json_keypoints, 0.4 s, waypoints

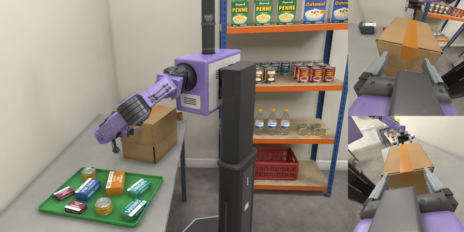R 431 -125 262, -19 95 -26, 98 20 0, 94. L 355 261 210, 24 -93 -27, -97 -25 -2, 94. Base. Camera -673 1216 777, 57 -74 -35, -80 -60 -4
{"right": {"points": [453.6, -238.5, 292.9, 375.2, -135.8, 262.1, 487.0, -113.6, 262.5]}, "left": {"points": [326.1, 373.1, 242.3, 300.2, 247.2, 208.5, 410.7, 275.4, 211.0]}, "base": [0.0, 0.0, 0.000]}

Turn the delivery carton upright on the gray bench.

{"right": {"points": [448.3, -227.0, 201.8, 372.5, -122.6, 170.2, 484.8, -103.3, 169.9]}, "left": {"points": [329.9, 368.3, 185.6, 294.4, 244.1, 154.3, 406.6, 264.5, 154.0]}, "base": [0.0, 0.0, -0.001]}
